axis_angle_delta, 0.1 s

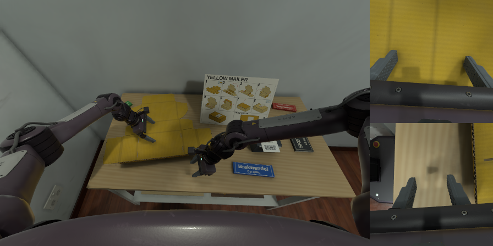R 353 -40 57, -5 42 -91, 99 12 0, 50. L 572 175 18, 7 -51 -86, -99 -13 0, 109. Base. Head 0 54. Camera 126 0 719, 58 0 -81, 0 -100 0

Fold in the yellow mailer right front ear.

right position: 2.2 -0.2 -2.7; rotation: -0.27 0.94 -0.19 0.1
left position: -0.6 -0.2 -1.3; rotation: 0.76 0.06 -0.65 0.6; gripper: 11.0
base: 0.0 0.0 0.0
head: 0.1 0.0
